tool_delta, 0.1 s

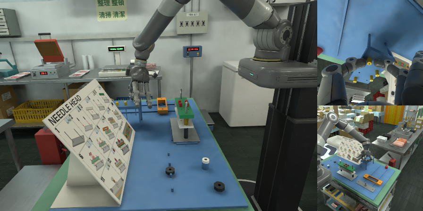R -132 329 956, -22 97 -11, 43 0 -90, 18, tips 0 -22 158, 30 123 159, 0 19 160, -30 122 159. Base. Camera 458, -1 35 94, 100 3 0

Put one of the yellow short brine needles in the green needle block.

R500500500500500500491t500505500i500503498m500495500r500503497 B500500500
